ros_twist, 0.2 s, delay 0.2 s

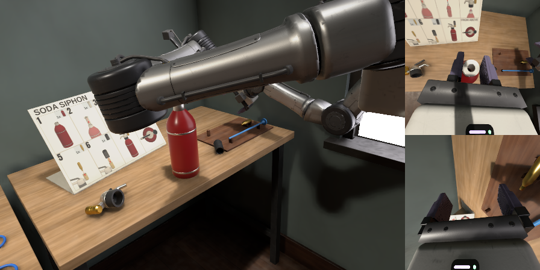R 690 -279 131, 82 -5 -58, -57 -22 -79, 94. L 603 119 322, 81 -16 -56, -19 -98 0, 34. Base. Camera -56 693 518, 64 -65 -40, -73 -67 -8

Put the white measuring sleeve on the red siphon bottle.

right_twist: {linear: {x: 0.000, y: 0.000, z: 0.000}, angular: {x: 0.00, y: 0.00, z: 0.00}}
right_gripper: {position: 0.094}
left_twist: {linear: {x: 0.004, y: 0.000, z: -0.079}, angular: {x: 0.00, y: 0.00, z: 0.00}}
left_gripper: {position: 0.026}
cmd_vel: {linear: {x: 0.000, y: 0.000}, angular: {z: 0.00}}
